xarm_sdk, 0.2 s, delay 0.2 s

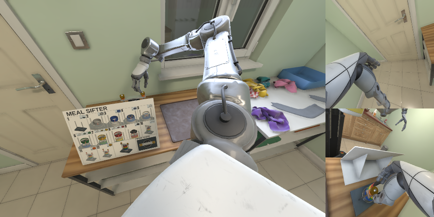R 556 -428 237, 1 0 -100, -2 100 0, 40, tips 14 22 134, 26 79 136, 7 79 135, -11 43 71. L 491 448 372, 0 0 -100, -100 0 0, 104, tips 9 10 133, 25 -112 135, 6 -113 135, -11 -113 131. Base. Head -51 45. Camera 104 -64 627, 44 -55 -71, -78 -62 0
right.set_servo_cartesian([556.3, -428.4, 236.7, 179.9, 0.5, -178.8])
right.set_gripper_position(331)
right.move_thumb(13.9, 22.3, 134.4)
right.move_index(25.7, 78.8, 135.6)
right.move_middle(6.6, 79.0, 134.9)
right.move_ring(-10.7, 43.2, 71.2)
left.set_servo_cartesian([490.6, 448.4, 371.7, 179.9, 0.0, -90.0])
left.set_gripper_position(850)
left.move_thumb(8.8, 9.9, 133.1)
left.move_index(24.9, -112.5, 134.8)
left.move_middle(6.5, -112.6, 135.3)
left.move_ring(-11.4, -113.3, 131.3)
base.move(0.0, 0.0, 0.0)
head.move(-51.5, 45.1)

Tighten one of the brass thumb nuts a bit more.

right.set_servo_cartesian([556.5, -426.8, 236.4, 180.2, 0.3, -126.5])
right.move_thumb(14.0, 22.4, 134.5)
right.move_index(25.7, 79.4, 135.3)
right.move_middle(6.6, 78.9, 134.9)
right.move_ring(-10.8, 43.8, 70.5)
left.set_servo_cartesian([490.3, 448.6, 371.7, 179.9, -0.1, -90.0])
base.move(0.1, 0.0, 0.0)
head.move(-51.3, 45.0)
